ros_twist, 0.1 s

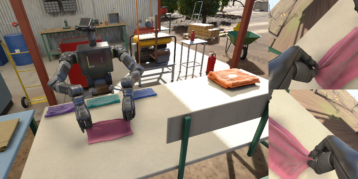R 706 -102 887, 0 5 -100, 98 18 1, 1, tips 16 33 124, 21 49 125, 3 50 126, -12 47 122, -28 88 110. L 712 114 887, 0 -5 -100, -97 23 -1, 0, tips 15 -37 124, 22 -52 126, 1 -50 126, -13 -47 122, -27 -48 110. Base. Camera 1490 -1 1516, -85 20 -48, 26 96 -6

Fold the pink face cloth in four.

right_twist: {linear: {x: -0.007, y: -0.001, z: 0.118}, angular: {x: 0.07, y: 0.06, z: 0.05}}
right_gripper: {position: 0.000}
right_thumb: {thumb_x: 0.000, thumb_y: 0.000, thumb_z: 0.000}
right_index: {index_x: 0.000, index_y: 0.000, index_z: 0.000}
right_middle: {middle_x: 0.000, middle_y: 0.000, middle_z: 0.000}
right_ring: {ring_x: 0.000, ring_y: 0.000, ring_z: 0.000}
right_little: {little_x: 0.000, little_y: 0.000, little_z: 0.000}
left_twist: {linear: {x: -0.021, y: -0.002, z: 0.119}, angular: {x: -0.03, y: 0.02, z: 0.01}}
left_gripper: {position: 0.000}
left_thumb: {thumb_x: 0.000, thumb_y: 0.000, thumb_z: 0.000}
left_index: {index_x: 0.000, index_y: 0.000, index_z: 0.000}
left_middle: {middle_x: 0.000, middle_y: 0.000, middle_z: 0.000}
left_ring: {ring_x: 0.000, ring_y: 0.000, ring_z: 0.000}
left_little: {little_x: 0.000, little_y: 0.000, little_z: 0.000}
cmd_vel: {linear: {x: 0.000, y: 0.000}, angular: {z: 0.00}}
